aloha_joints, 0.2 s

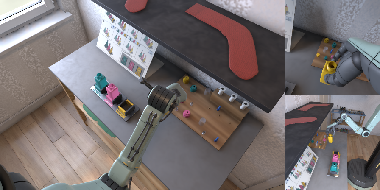R joints -21 11 118 3 -93 25, 562 236 161, -8 28 -96, 100 6 -6, 24, tips 20 25 149, 20 83 150, 8 54 76, -13 52 67. Torso joints 694. Base. Camera 237 -91 888, 30 46 -83, 83 -56 -1
[-0.368, 0.194, 2.060, 0.048, -1.615, 0.434, 0.21, 0.020, 0.025, 0.149, 0.020, 0.083, 0.150, 0.008, 0.054, 0.076, -0.013, 0.052, 0.067, 0.694, 0.000, 0.000, 0.000]

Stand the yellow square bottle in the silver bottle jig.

[-0.480, 0.186, 2.081, 0.012, -1.650, 0.492, 0.08, 0.020, 0.037, 0.147, 0.022, 0.073, 0.148, 0.008, 0.053, 0.076, -0.013, 0.052, 0.068, 0.694, 0.000, 0.000, 0.000]
